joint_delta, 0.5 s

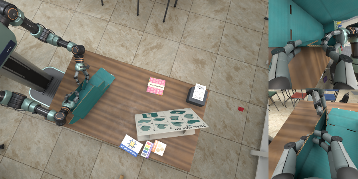R joints 26 -7 67 53 -102 -6, 501 13 55, -21 83 -51, 96 27 4, 0, tips 0 -10 145, 12 9 145, -12 4 144. L joints 1 10 101 63 -72 85, 509 109 63, 39 -77 -50, -25 -61 75, 58, tips 0 34 146, 12 -39 147, -12 -43 146. Torso joints 711. Base. Camera 1028 -62 1327, -11 22 -97, 90 43 -1

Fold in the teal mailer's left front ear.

R507490471487503486500t500531480i500476488m500479489 L517548469568492414485t500498500i500509499m500516501 T498 B500500499
